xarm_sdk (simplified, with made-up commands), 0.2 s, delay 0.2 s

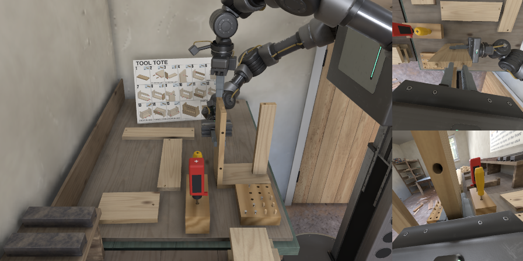R 530 -21 175, 0 100 0, 100 0 -1, 18. L 535 -46 352, 0 0 -100, -25 -97 0, 20. Base. Camera 663 853 741, -5 -86 -51, -100 6 1
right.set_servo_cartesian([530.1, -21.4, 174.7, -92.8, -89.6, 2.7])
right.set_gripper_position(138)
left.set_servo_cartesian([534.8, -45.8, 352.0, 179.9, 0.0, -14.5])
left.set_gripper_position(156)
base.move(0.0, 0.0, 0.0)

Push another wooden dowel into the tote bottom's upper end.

right.set_servo_cartesian([530.1, -21.5, 174.5, -90.3, -89.0, 0.2])
right.set_gripper_position(1)
left.set_servo_cartesian([534.6, -46.1, 323.8, 180.0, 0.1, -14.4])
